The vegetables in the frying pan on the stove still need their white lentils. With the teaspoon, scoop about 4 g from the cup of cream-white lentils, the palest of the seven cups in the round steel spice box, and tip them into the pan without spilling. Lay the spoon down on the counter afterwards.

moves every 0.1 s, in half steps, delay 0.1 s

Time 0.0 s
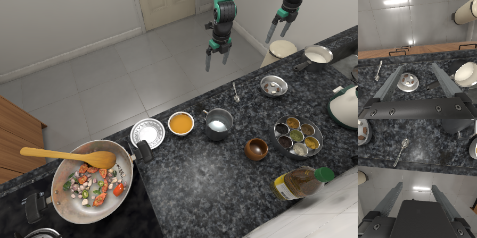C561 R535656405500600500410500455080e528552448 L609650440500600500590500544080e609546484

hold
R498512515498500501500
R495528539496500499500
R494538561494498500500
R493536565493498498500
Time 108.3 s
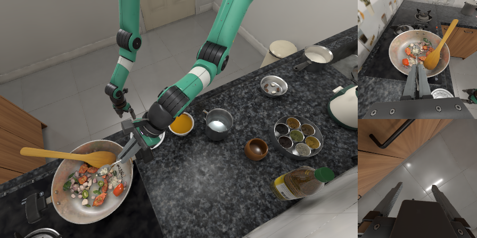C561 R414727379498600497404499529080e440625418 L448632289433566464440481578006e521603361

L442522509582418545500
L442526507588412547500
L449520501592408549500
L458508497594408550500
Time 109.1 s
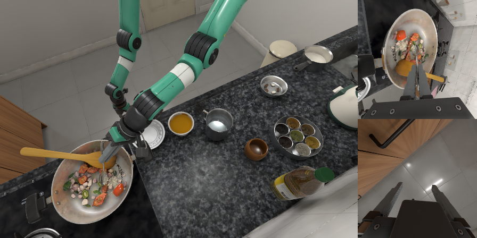C561 R414727379498600497404499529080e440625418 L433635289433565464455426449006e512594360

L492480482553448529500
L496488486537462520500
L498492492519480511500
hold
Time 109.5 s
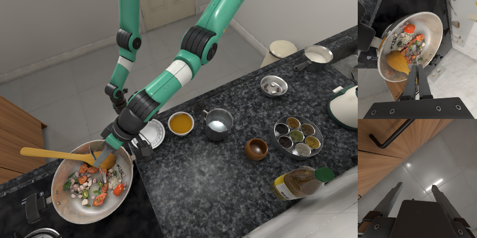C561 R414727379498600497404499529080e440625418 L431632286433565464486442420006e510587356

L498498499502498501500
L500500500
hold
hold
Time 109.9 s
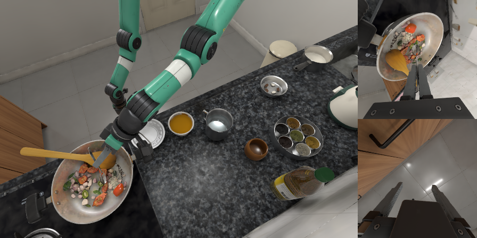C561 R414727379498600497404499529080e440625418 L431631286433565464489443418006e509586356

hold
hold
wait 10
L502498501498502499500
L512482511486514492500
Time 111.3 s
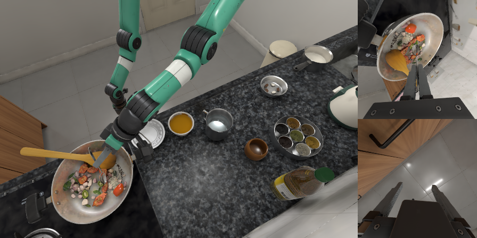C561 R414727379498600497404499529080e440625418 L431631286433565464489443418006e509586356

L528464524472528485500
L555460542456542476500
L577468554446552470500
L605484567437558465500
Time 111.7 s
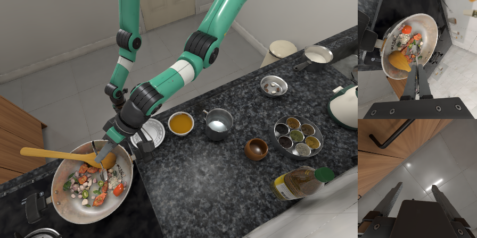C561 R413727379498600497404499529080e440625418 L435626289434565464474434429006e512594359

L628498575433560461500
L648512579432558458500
L660524579434558454500
L663530577435558453500
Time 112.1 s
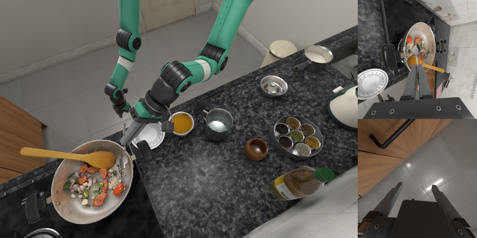C561 R414727379498600497404499529080e440625418 L456625301435565460440424473006e525613370

L665532573436558451500
L668530568437558449500
L670530564438556447500
L670528560439556446500
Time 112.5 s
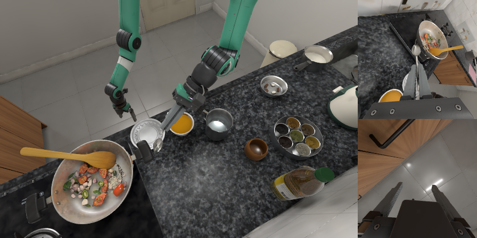C561 R414727379498600497404499529080e440625418 L484629314440566455421444524006e540625385

L671528558441556445500
L667528558452548451500
L660528561465532460500
L650534567481512473500
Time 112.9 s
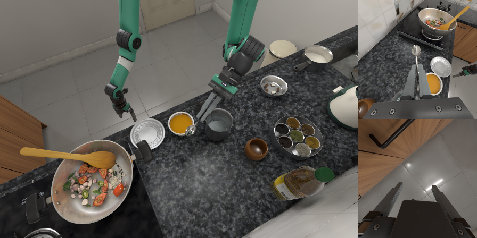C561 R414727379498600497404499529080e440625418 L514634325445567450424485563006e551630401

L643538572493496484500
L636550573499488493500
L631560573502484496500
L623578568502484496500
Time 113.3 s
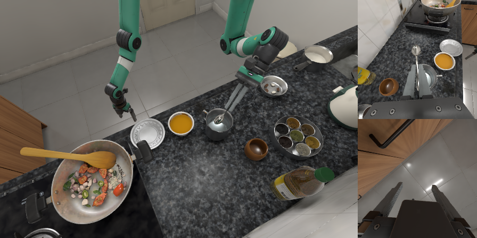C561 R414727379498600497404499529080e440625418 L540640337452569446425499566006e549630415

L615592566502484496500
L600612555502486496500
L586628547504488497500
L563642535504490497500
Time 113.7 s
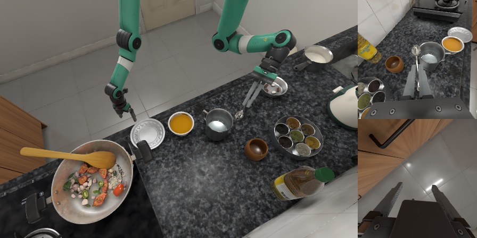C561 R414727379498600497404499529080e440625418 L560655348457569442419500559006e541629418

L541652525
L524640515
L511616509502498496500
L505580503
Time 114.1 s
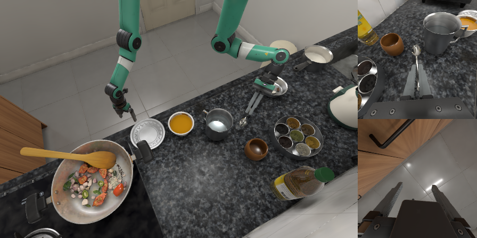C561 R413727379498600497404499529080e440625418 L568679353459569441417499556006e541629416

L501550503
L499528502
L500518500
hold
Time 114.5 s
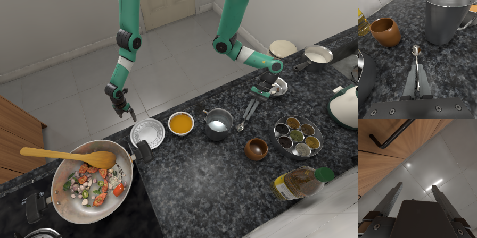C561 R414727379498600497404499529080e440625418 L569691353461570441417500556006e542630415

hold
hold
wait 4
L500502500500500500520
hold
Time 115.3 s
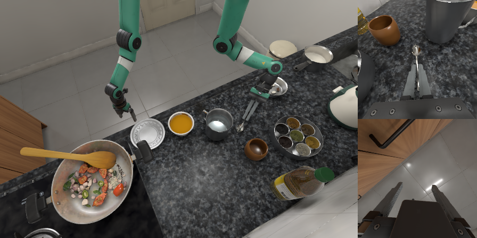C561 R414727379498600497404499529080e440625418 L569692353461571441417500555006e543630415

hold
hold
L500492500
L500474500
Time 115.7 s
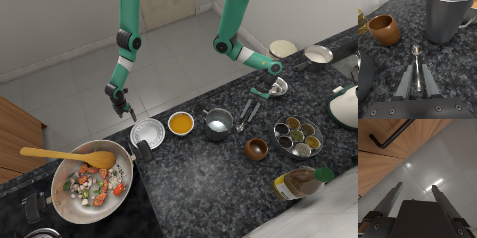C561 R414727379498600497404499529080e440625418 L569692353461571441417500555026e543630415

L500450500
L500430500
L500418500
L500412500
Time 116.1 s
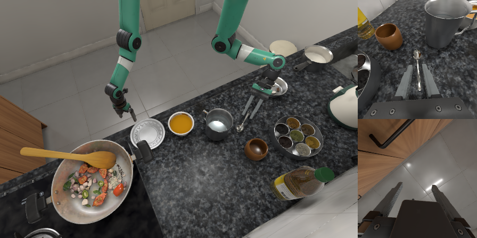C561 R414727379498600497404499529080e440625418 L569683353461571441417500555026e541629416

L500414500
L498428499
L498448499
L498472499
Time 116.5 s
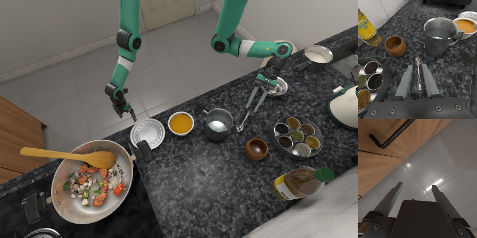C561 R414727379498600497404499529080e440625418 L569669353461571441417500555026e540629416

hold
hold
hold
hold
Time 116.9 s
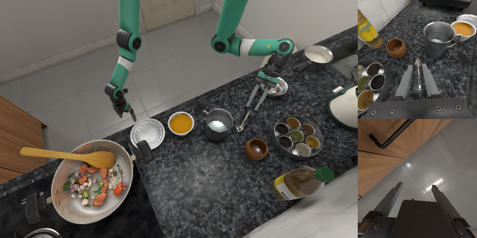C561 R414727379498600497404499529080e440625418 L569667353461571441417500555026e541629416

hold
hold
hold
hold
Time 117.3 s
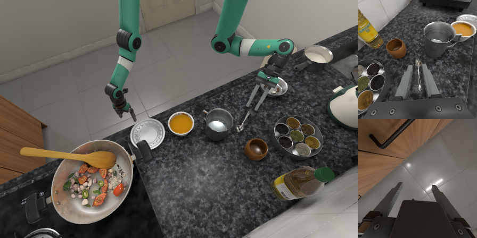C561 R414727379498600497404499529080e440625418 L569667353461571441417500555026e541629416

hold
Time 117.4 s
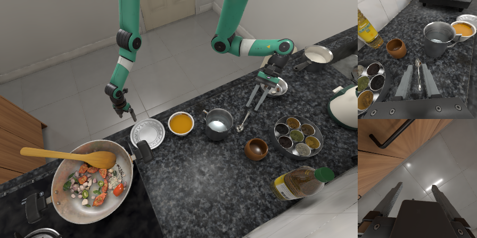C561 R414727379498600497404499529080e440625418 L569667353461571441417500555026e541629416

hold
hold
hold
hold
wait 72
done
